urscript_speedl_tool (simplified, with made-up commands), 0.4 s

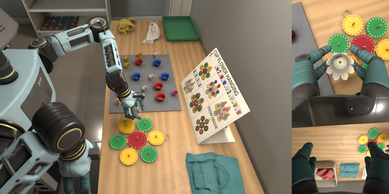R -142 519 181, 0 100 0, -2 0 100, 112, tips 19 -66 131, 19 66 131, -19 66 131, -19 -66 131. L -18 773 554, 40 91 -11, -29 1 -96, 38, tips 19 27 131, 19 -27 131, -19 -28 131, -19 27 131. Base. Camera 881, 2 76 65, 100 -3 0

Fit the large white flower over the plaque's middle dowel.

right: speedl(in_tool([0.000, -0.001, 0.000, 0.00, 0.00, 0.00]), a=5)
right: rq_move(0)
right: set_thumb([0.000, 0.000, 0.000])
right: set_index([0.000, 0.000, 0.000])
right: set_middle([0.000, 0.000, 0.000])
right: set_ring([0.000, 0.000, 0.000])
left: speedl(in_tool([0.033, 0.140, 0.092, 0.01, -0.01, -0.01]), a=5)
left: rq_move(168)
left: set_thumb([0.000, 0.000, 0.000])
left: set_index([0.000, 0.000, 0.000])
left: set_middle([0.000, 0.002, 0.003])
left: set_ring([0.000, -0.003, 0.000])
set_base([0.000, 0.000, 0.000])
